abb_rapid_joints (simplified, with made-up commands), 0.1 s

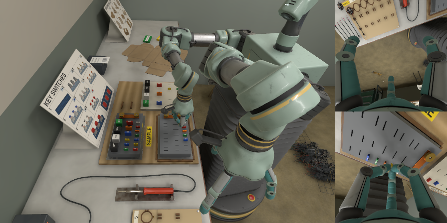R joints 95 10 -96 106 -118 101 -13, 408 29 94, 0 -1 -100, -21 -98 1, 0, tips 0 -10 145, 5 5 145, -4 5 145. L joints 114 -10 75 86 -59 -141 61, 430 439 353, 0 0 -100, 0 -100 0, 142, tips 0 82 147, 71 -41 147, -71 -41 147. Torso joints 307. Base. Camera 617 605 754, -17 -69 -70, -98 21 4
T_ROB_R: MoveAbsJ [95.4,9.5,-96.3,106.3,-117.7,101.0,-12.6], v10, fine, tool0;
T_ROB_R: g_MoveTo 0.0;
T_ROB_R: Set_thumb [0.0,-9.5,145.3];
T_ROB_R: Set_index [5.5,5.1,144.6];
T_ROB_R: Set_middle [-4.2,5.5,144.6];
T_ROB_L: MoveAbsJ [114.2,-9.6,74.7,86.2,-59.2,-140.8,60.6], v10, fine, tool0;
T_ROB_L: g_MoveTo 142.1;
T_ROB_L: Set_thumb [0.0,82.0,146.6];
T_ROB_L: Set_index [71.1,-41.0,146.5];
T_ROB_L: Set_middle [-71.1,-41.0,146.5];
Set_torso [307.1];
Set_base [0.0,0.0,0.0];

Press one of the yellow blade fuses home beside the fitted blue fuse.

T_ROB_R: MoveAbsJ [94.7,0.6,-96.0,98.2,-117.5,100.4,-12.5], v400, fine, tool0;
T_ROB_R: g_MoveTo 35.0;
T_ROB_R: Set_thumb [0.0,18.5,125.3];
T_ROB_R: Set_index [-25.5,-14.9,113.6];
T_ROB_R: Set_middle [26.8,-15.5,112.6];
Set_base [0.0,0.1,0.0];
